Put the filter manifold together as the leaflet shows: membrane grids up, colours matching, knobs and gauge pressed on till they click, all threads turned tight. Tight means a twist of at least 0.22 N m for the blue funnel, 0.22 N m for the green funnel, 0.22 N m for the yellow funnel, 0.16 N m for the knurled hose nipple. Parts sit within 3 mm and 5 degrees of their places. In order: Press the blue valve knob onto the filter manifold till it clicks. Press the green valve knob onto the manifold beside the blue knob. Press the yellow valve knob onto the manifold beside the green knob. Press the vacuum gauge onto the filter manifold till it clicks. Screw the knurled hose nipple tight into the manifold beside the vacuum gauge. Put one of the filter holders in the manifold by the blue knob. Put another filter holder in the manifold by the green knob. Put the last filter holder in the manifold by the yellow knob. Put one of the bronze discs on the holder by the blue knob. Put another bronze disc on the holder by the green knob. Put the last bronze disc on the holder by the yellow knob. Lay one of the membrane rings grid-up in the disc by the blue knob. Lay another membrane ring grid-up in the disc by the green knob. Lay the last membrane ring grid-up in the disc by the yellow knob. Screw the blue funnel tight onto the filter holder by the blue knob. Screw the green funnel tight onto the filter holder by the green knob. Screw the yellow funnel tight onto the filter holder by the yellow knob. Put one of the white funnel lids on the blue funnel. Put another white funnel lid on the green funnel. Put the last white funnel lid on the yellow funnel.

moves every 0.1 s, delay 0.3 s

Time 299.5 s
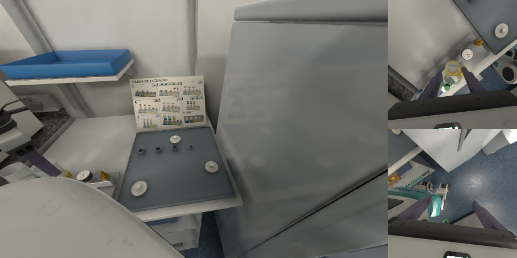C540 R560552216500600500585500447128e608505161 L380595311500600500593500464065e369530237 E531540

L500500500500449500500
L500500500500449500500e501494499
L500500500500448500500
L500500500500448500500e501493499
L500500500501449500500
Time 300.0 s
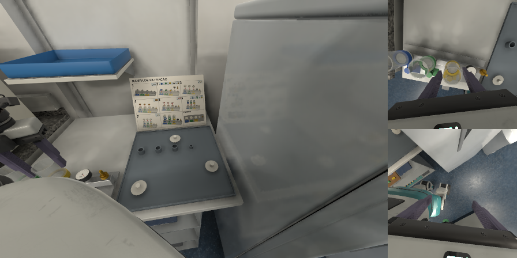C540 R560551216500600500585500447128e608504162 L380593311500600500577500564065e369525237 E531540

L500500500500449500500
L500500500500449499500e501494500
L500500500500449500500
L500501500500449500500
L500500500501449500500e503491499
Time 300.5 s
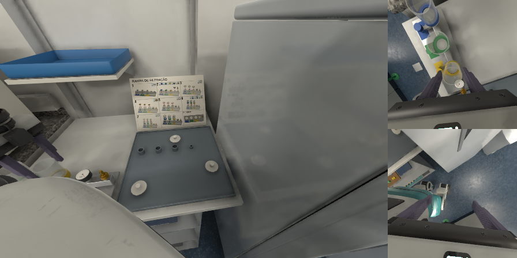C540 R560551216500600500585500447128e608504162 L380593311500600500491500600065e370521237 E531540

L500500500501448500500
L500500500500460500500
L500500500500481500500
hold
hold
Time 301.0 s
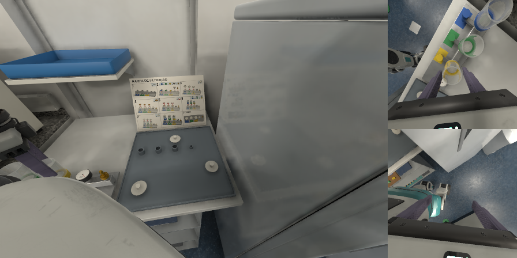C540 R560551216500600500585500447128e608505162 L380594311500600500414500550065e372516237 E531540

L500500500500500500460
L500500500500500500460
L500500500500500500460
L500500500500500500460
L500500500500500500490
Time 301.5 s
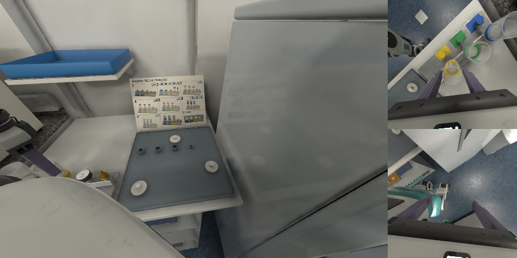C540 R560551216500600500585500447128e608505162 L380594311500600500409500542064e372515237 E531540

L500500500500500500490
L500500500500513500490e499505499
L500500500500534500500
L500500500500549500500e497512499
L500500500500554500500
L499500500500554500500
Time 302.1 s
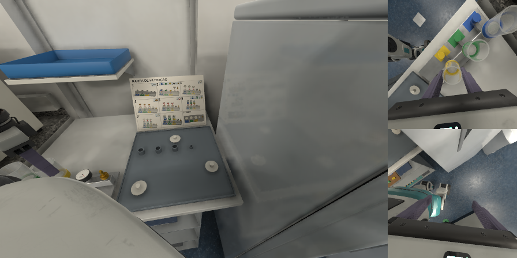C540 R560551216500600500585500447128e608504161 L380594311500600500416500555054e372516237 E531540

L499500500500554500500e497511500
L499500500500554501500
L499500500500554501500
L499500500500554501500e498510501
L499500500500554501500
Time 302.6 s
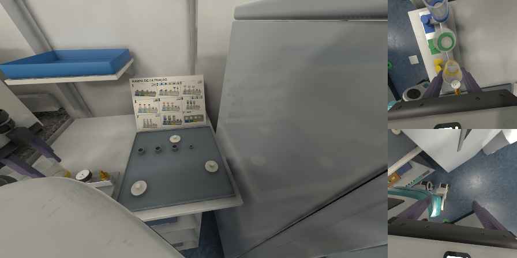C540 R560551216500600500585500447128e608505162 L380594311501600500512500599054e370523236 E531540

L499500501500554501500
L499500501500554501500e499506501
L499500501501554501500
L499500501501554501500e499509499
L499500501501554501500
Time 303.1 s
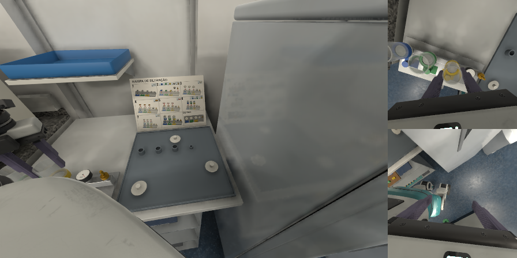C540 R560551216500600500585500447128e608505162 L380594311501600499591500542054e369527237 E531540

L499500501501554501500
L500500501501554501500e499508499
L500500501501554500500
L500500502501549500500
L500500501501538500500e500506500
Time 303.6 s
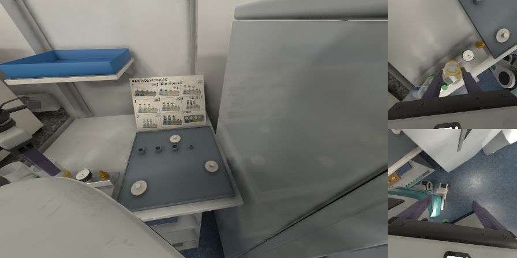C540 R560551216500600500585500447128e608505162 L380594311500600499589499454054e369530237 E531540

L500499501501530500500
L500499501501528500500
L500500501501522500500
L500500501501512500500
hold
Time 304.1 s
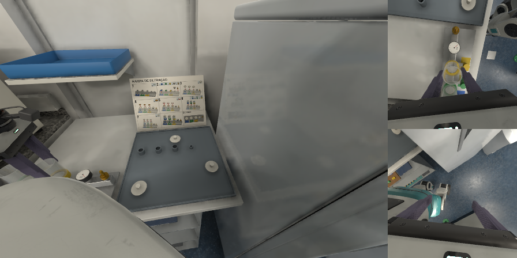C540 R560551216500600500585500447128e608505161 L380594311500600499533499406054e368533237 E531540

hold
L500500501500488500500
L500500501500476500512
L500500501501481500500
hold
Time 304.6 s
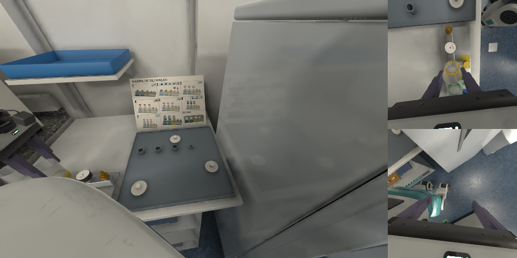C540 R560551216500600500585500447128e608505162 L380594311500600500521500402054e368533237 E531540

hold
L500498499e500504500
L500487499
L501474500
L504464502
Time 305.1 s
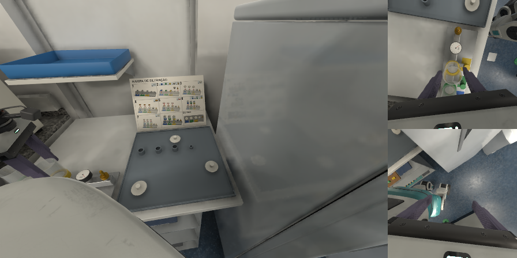C540 R560551216500600500585500447128e608505162 L380594311500600500542500409066e368532237 E531540

L508463506499499500467
L518479513499494500500
L528498521500489499500e496495529
L536510527500486500500e495499535
L540514529500485500500
